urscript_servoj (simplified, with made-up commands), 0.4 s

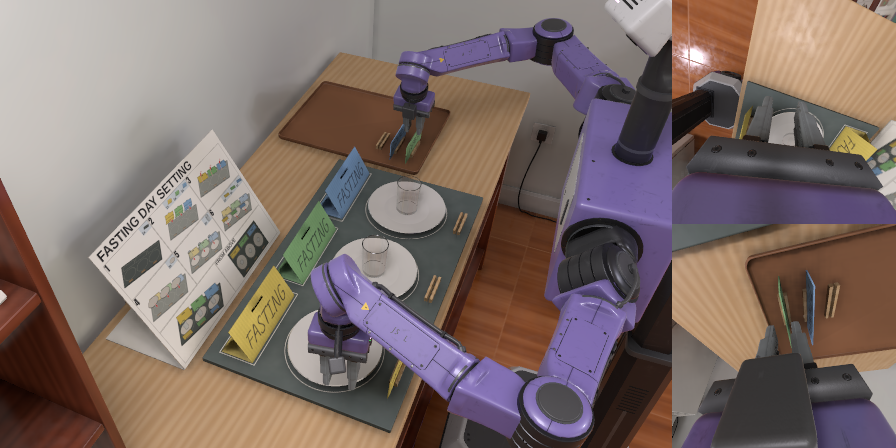R joints 97 62 77 97 45 111 92, 517 -380 101, -2 -24 -97, 100 -6 0, 22. L joints 132 85 53 110 -48 -121 -19, 426 447 164, -4 10 -99, 99 11 -3, 32. Torso joints 716. Base. Camera 228 1014 1094, 25 -68 -69, -94 -34 0
right: servoj([1.6971, 1.0906, 1.3355, 1.6950, 0.7853, 1.9459, 1.6072])
right: rq_move(195)
left: servoj([2.3020, 1.4876, 0.9201, 1.9144, -0.8442, -2.1096, -0.3379])
left: rq_move(167)
set_torso([0.716])
set_base([0.000, 0.000, 0.0000])

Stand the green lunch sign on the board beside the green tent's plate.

right: servoj([1.6944, 1.0886, 1.3233, 1.6756, 0.7732, 1.9381, 1.5950])
set_base([0.000, 0.000, -0.0001])
